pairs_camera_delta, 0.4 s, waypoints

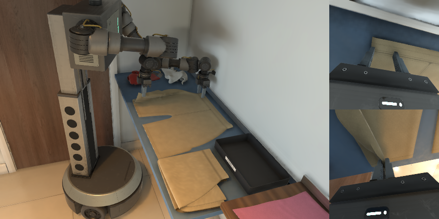R -125 -92 1631, -13 84 53, 31 54 -78, 8. L 237 -104 1789, -5 83 56, 32 54 -78, 52. Base. Camera 924, 5 -83 -56

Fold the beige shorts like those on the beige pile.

R: grip=-3 | L: position x=+0 y=+5 z=+3 | base forward=+0 left=+0 turn_left=+0.0
